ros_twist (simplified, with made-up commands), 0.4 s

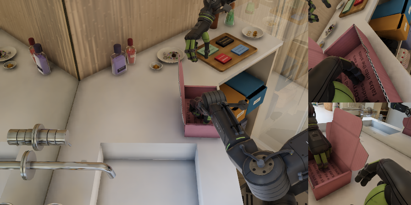R 470 -240 977, -24 44 -87, 73 67 14, 45, tips 15 17 124, 24 77 125, 6 77 125, -10 40 66, -22 39 59. L 433 3 868, 7 0 -100, -21 98 -1, 37, tips 15 -22 124, 24 -74 125, 6 -74 125, -10 -40 65, -21 -39 58. Base. Camera 456 831 1715, 13 -72 -68, -98 -18 0

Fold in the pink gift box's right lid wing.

right_twist: {linear: {x: 0.100, y: 0.000, z: -0.007}, angular: {x: 0.25, y: 0.31, z: -0.62}}
right_gripper: {position: 0.045}
right_thumb: {thumb_x: 0.000, thumb_y: 0.000, thumb_z: 0.000}
right_index: {index_x: 0.000, index_y: 0.000, index_z: 0.000}
right_middle: {middle_x: 0.000, middle_y: 0.000, middle_z: 0.000}
right_ring: {ring_x: 0.000, ring_y: 0.000, ring_z: 0.000}
right_little: {little_x: 0.000, little_y: 0.000, little_z: 0.000}
left_twist: {linear: {x: 0.000, y: 0.000, z: 0.000}, angular: {x: 0.00, y: 0.00, z: 0.00}}
left_gripper: {position: 0.039}
left_thumb: {thumb_x: 0.000, thumb_y: 0.000, thumb_z: 0.000}
left_index: {index_x: 0.000, index_y: 0.000, index_z: 0.000}
left_middle: {middle_x: 0.000, middle_y: 0.000, middle_z: 0.000}
left_ring: {ring_x: 0.000, ring_y: 0.000, ring_z: 0.000}
left_little: {little_x: 0.000, little_y: 0.000, little_z: 0.000}
cmd_vel: {linear: {x: 0.000, y: 0.000}, angular: {z: 0.000}}
